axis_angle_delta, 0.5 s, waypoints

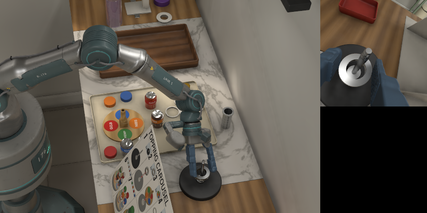R 728 4 79, 25 -65 -72, -86 -49 15, 56. Base. Camera 806 -996 1589, -13 63 -76, 97 23 3

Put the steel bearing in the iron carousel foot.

position: 0.0 0.0 -1.5; rotation: 0.94 -0.15 0.30 0.2; gripper: 4.6
base: 0.0 0.0 0.0
